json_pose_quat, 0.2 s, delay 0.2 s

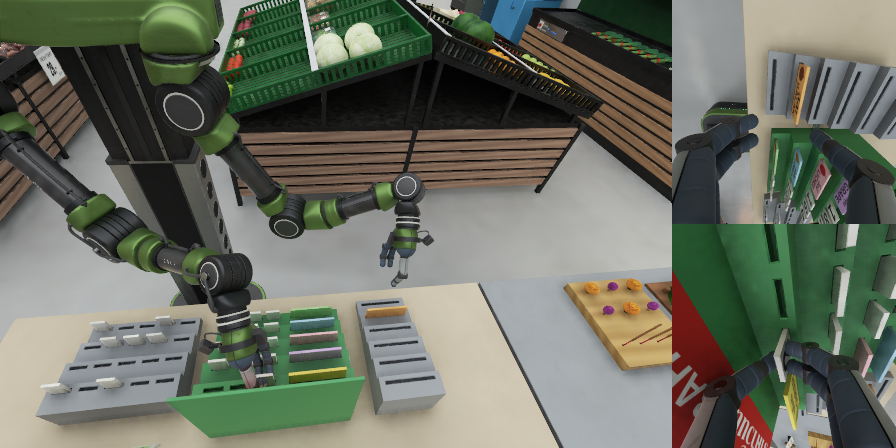R 534 351 1041, 26 26 -93, -97 4 -25, 2, tips 0 -11 145, 12 9 146, -12 8 146. L 278 681 1017, 17 -17 -97, 99 5 17, 56, tips 0 37 145, 12 -36 147, -12 -35 146. Base. Camera 763 442 1730, -68 11 -72, 10 99 5
{"right": {"position": [0.534, 0.351, 1.041], "rotation": [0.184, -0.693, 0.697, 0.001], "gripper": 0.002, "thumb": [0.000, -0.011, 0.145], "index": [0.012, 0.009, 0.146], "middle": [-0.012, 0.008, 0.146]}, "left": {"position": [0.278, 0.681, 1.017], "rotation": [0.122, 0.691, 0.713, -0.001], "gripper": 0.056, "thumb": [0.000, 0.037, 0.145], "index": [0.012, -0.036, 0.147], "middle": [-0.012, -0.035, 0.146]}, "base": [0.000, 0.000, 0.000]}

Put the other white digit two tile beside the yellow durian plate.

{"right": {"position": [0.535, 0.351, 1.039], "rotation": [0.196, -0.687, 0.699, -0.010], "gripper": 0.000, "thumb": [0.000, -0.005, 0.142], "index": [0.012, 0.002, 0.143], "middle": [-0.012, 0.002, 0.144]}, "left": {"position": [0.279, 0.681, 1.017], "middle": [-0.012, -0.036, 0.146]}}
